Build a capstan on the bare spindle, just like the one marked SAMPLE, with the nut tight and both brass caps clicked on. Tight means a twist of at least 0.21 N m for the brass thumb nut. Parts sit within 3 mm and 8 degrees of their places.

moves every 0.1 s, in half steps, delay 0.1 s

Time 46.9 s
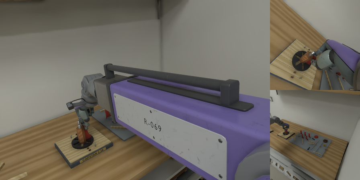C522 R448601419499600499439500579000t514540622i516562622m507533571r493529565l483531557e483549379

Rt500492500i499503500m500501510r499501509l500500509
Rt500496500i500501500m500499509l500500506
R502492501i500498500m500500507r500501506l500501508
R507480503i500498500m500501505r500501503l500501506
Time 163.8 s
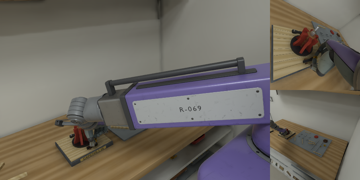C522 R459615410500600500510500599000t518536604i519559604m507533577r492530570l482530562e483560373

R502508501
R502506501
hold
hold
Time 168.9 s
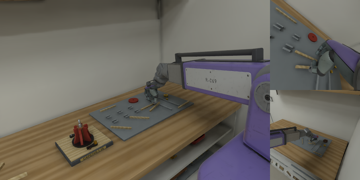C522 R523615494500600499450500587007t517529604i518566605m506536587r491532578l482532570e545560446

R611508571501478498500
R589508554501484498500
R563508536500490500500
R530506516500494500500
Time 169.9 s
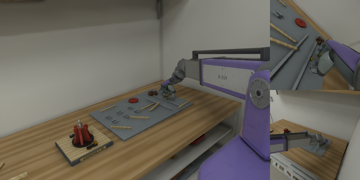C522 R545617508500600499438500578007t517529604i518566605m506536587r491532578l482532570e568562464

R499498497
hold
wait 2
R501510498
R501522498502500501500
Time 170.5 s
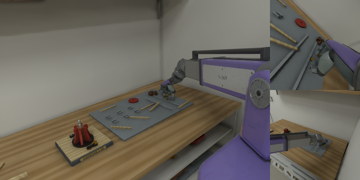C522 R545617508500600499438500578007t517529604i518566605m506536587r491532578l482532570e568562464

R501530498
R500526500
R500516500
hold
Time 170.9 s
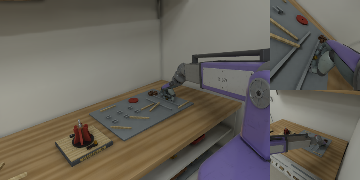C522 R545623508499600500438499579007t517529604i518566604m506536587r491532578l482532570e568567464

R501504498
Rt500503500i500498501
Rt500505500i500496500
hold
Ri500496500
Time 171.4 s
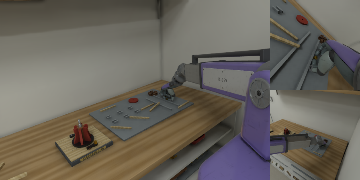C522 R545623508499600500438499579002t517532604i518564604m506536587r491532578l482532570e568567464

Rt500502500i500496500
hold
Rt500502500i500496500
Rt501500499i500499500m500500499
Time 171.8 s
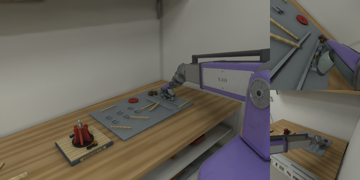C522 R545623508499600500438499579000t517534604i519560604m506536587r491532578l482532570e568567464

Rt501502498i501498499m500499497r500499496l501500497
Rm500498496l502499496
R501494498t500504499i500497499m500498496r500499496
R501482498m500498496r500499496l502499496
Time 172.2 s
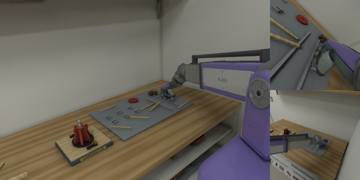C522 R545623508499600500438500579000t518535603i519559603m506535584r491531575l482532567e568567464

R501470498t500502499m500498496r500499496l501499496
R501466498t500501499i500498499m500499496r500499496
R501472498r500499496l500500499
Rm500501498r500500497
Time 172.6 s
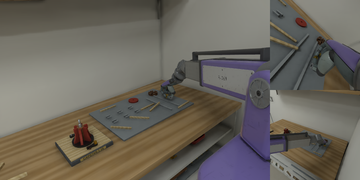C522 R545618508500600500438500578000t518536603i519560604m507533579r492530571l483530563e568563464

hold
hold
R482494492500492500500
R459488483500482500500
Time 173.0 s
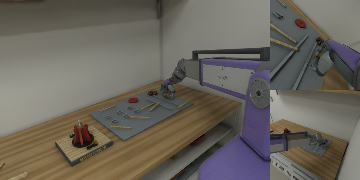C522 R545617508500600500438500578000t518536603i519560604m507534577r492530570l483530562e568562464

R425488468501468498500
R397490455500454500500
R380494445500446500500
R376494439500444500500
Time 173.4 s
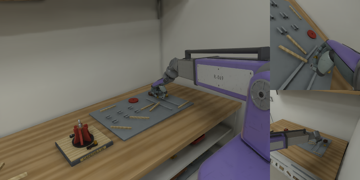C522 R528615501501600500421500561000t518536603i519560604m507534577r492530570l483530562e559561462

R378496435500444500500
R378496431499442502500i501496498
R380496430499442502500m500500499r500500498
R384494427499442502500t500502499i501495498m500499498r500500497l501501499
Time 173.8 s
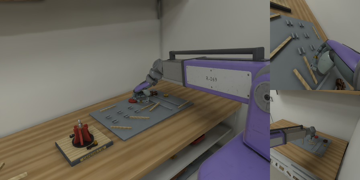C522 R504615488501600501403501526000t518536603i519559604m507534577r492530570l483530562e541560460

R384494422497442501500t500503499m500499497r500500496
R385496419497442501500l501500498
R388496418499442502500m500500498r500500496
R390496414499440502500m500500498
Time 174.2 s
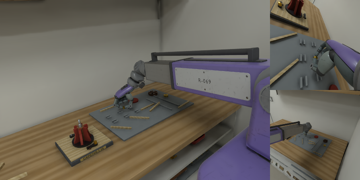C522 R481614473501600501401501487000t518536604i519559604m507533575r492530567l483531560e521560458

R392496413499440502500
R394496410497438501500
R397496409497438501500
R399494408497438501500
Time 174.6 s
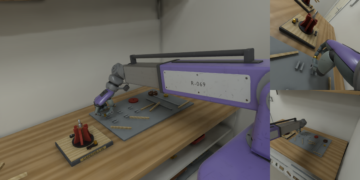C522 R459614455500600501415501448000t518536604i519559604m507533573r492530566l483531559e498559453

R399494403499438502500
R401496404500438500500
R413498412500442500500
R425498424497450501500
